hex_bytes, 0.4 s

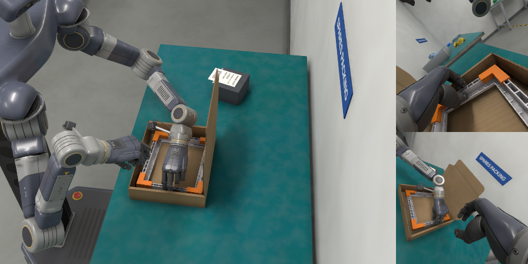R -179 1013 831, 22 96 14, 81 -26 52, 27, tips 15 26 124, 23 67 125, 6 68 125, -10 40 66, -21 39 60. L -97 1253 924, -7 93 -35, 18 36 92, 4, tips 15 -39 122, 24 -58 126, 6 -58 127, -10 -43 56, -22 -42 51. Base. Camera 1295, 0 73 68, 100 0 0

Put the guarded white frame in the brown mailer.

8058027FF800800800B9980080080080080080080080080080080080080080080080283787C8747F67F1FFF7F28C286E81978083B805799832800800800800800800800800800
